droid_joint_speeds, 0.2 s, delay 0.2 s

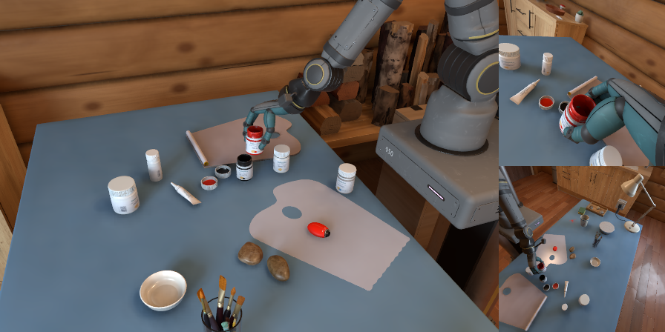R joints 6 18 -13 133 48 -16 8, 462 -155 872, 37 16 -91, 39 -92 0, 32, tips 13 15 104, 17 59 105, 3 59 105. Torso joints 530. Camera 714 580 1346, -25 -78 -57, -95 31 0

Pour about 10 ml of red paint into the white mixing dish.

[-0.11, 0.33, 0.18, -0.56, -0.15, 0.28, -0.12, 0.80, 0.001, 0.015, -0.010, 0.000, -0.010, -0.005, 0.005, -0.005, -0.005, 0.000]
